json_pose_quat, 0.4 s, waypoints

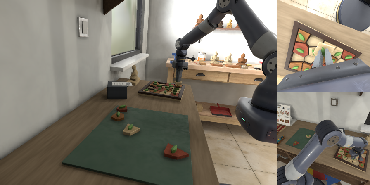R 457 -363 91, 0 0 -100, -63 78 0, 12. Base. Camera 424 788 344, 24 -92 -30, -96 -26 5
{"arm": {"position": [0.457, -0.363, 0.091], "rotation": [0.001, 0.332, -0.943, -0.002], "gripper": 0.012}, "base": [0.000, 0.000, 0.000]}

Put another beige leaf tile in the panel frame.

{"arm": {"position": [0.454, -0.406, 0.071], "rotation": [0.001, 0.292, -0.956, -0.001], "gripper": 0.000}}
